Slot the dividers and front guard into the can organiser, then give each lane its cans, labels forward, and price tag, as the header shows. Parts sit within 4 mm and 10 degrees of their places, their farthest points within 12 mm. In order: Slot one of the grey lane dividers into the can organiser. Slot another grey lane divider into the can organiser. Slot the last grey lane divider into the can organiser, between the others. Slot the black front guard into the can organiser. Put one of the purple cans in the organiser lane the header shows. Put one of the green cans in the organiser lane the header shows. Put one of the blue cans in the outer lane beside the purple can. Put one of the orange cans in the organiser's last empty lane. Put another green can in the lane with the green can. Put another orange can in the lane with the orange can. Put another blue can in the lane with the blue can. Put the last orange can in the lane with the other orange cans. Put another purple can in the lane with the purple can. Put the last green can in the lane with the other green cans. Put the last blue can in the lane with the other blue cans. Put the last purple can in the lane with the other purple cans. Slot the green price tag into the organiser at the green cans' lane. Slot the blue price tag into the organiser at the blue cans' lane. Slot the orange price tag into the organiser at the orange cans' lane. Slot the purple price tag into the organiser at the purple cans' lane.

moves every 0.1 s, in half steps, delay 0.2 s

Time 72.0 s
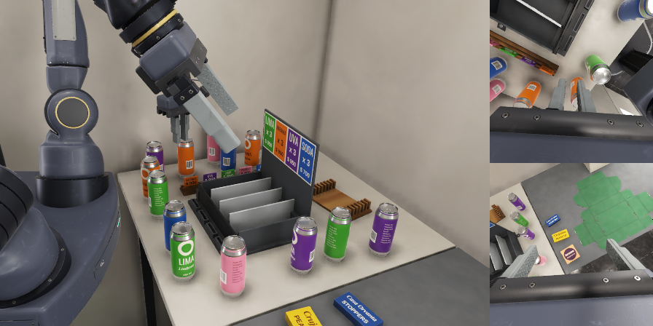C526 R501541369561579504506500400110e386499345 L459605500499600501437500422017e400498498

B514496583
B514496578
B513496571
B511496565
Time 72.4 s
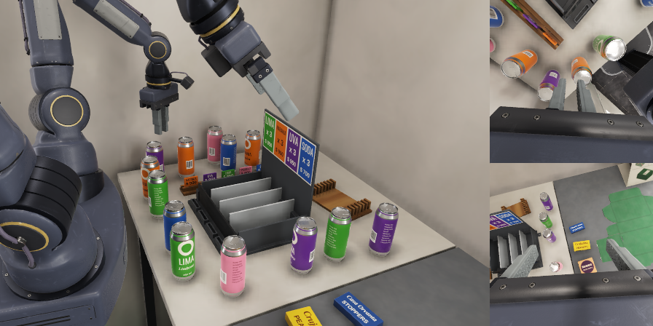C526 R515541396559579518530500405110e411499345 L444605513499600500458500409017e386498497

B510497560
B508497550
B507498541
B505498530
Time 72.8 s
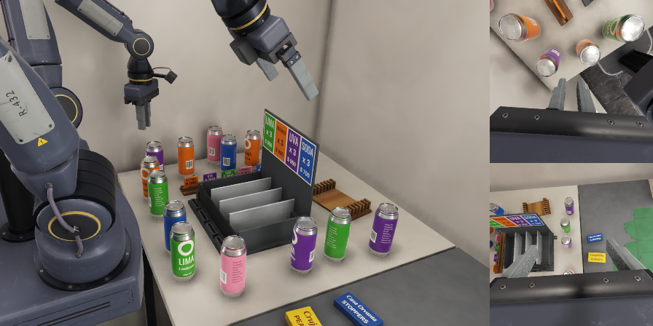C526 R522541418554579529547500412110e429499349 L430605520499600500475500403017e377498493

L499498499 B504499521
hold
hold
hold
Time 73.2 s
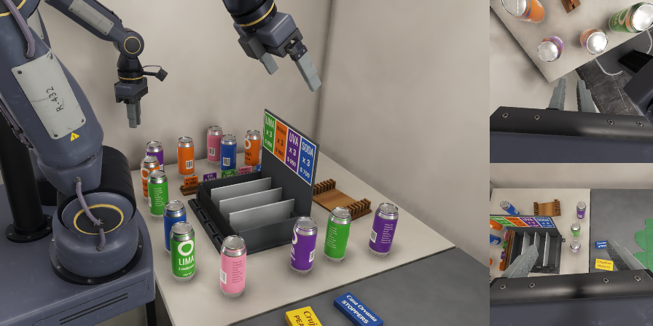C526 R524542428552579533554500416110e438499352 L424605522499600500483500401017e372498491

hold
hold
L506506505500498497540
L512516514500494494540
L523530525498484487540
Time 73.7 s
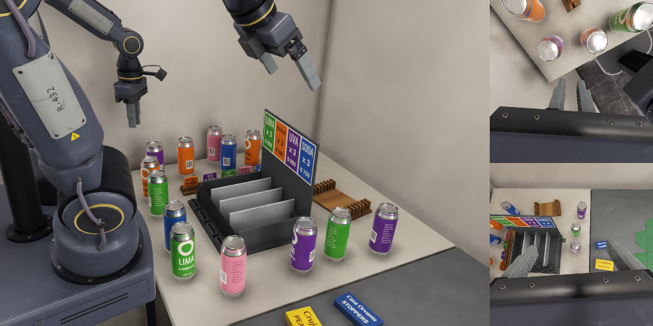C526 R523541428552579533554500416110e438499353 L424605522499600500483500402017e372498491

L531538534498476479540
L537544540499474475535
L537542540501474476500
L529532530501480482500
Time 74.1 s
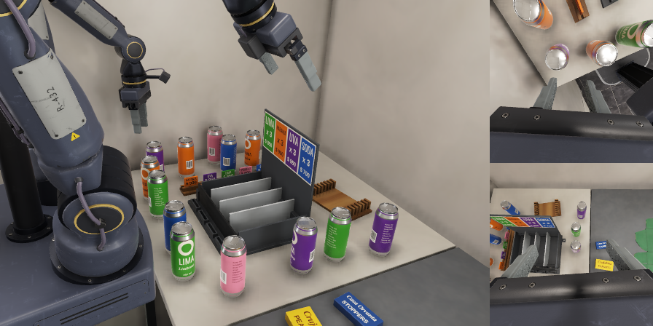C526 R523541428552579533554500416110e438499353 L429610527508600499493500400053e375499497

L519520521501488490500
L507508510501496496500
hold
hold
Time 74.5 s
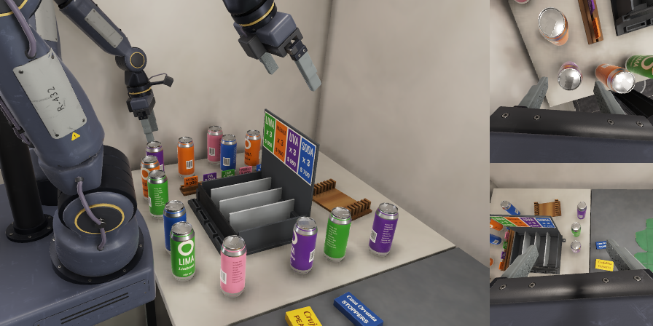C526 R523541428552579533554500416110e438499353 L435617533520598501507500400073e379501504

hold
L499500499
L499502499
L500512497500502500500
